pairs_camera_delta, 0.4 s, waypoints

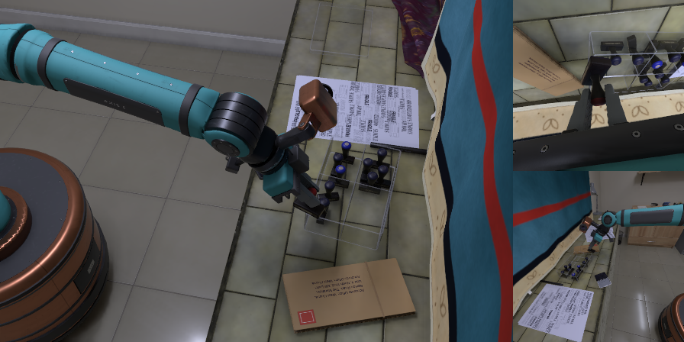R 102 43 970, 60 52 60, 4 -77 63, 19. Camera 1750, -1 -64 -77

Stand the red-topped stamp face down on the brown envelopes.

position x=+52 y=+94 z=-56 rotation rx=-0.6 ry=+12.3 rz=+14.6 grip=-19
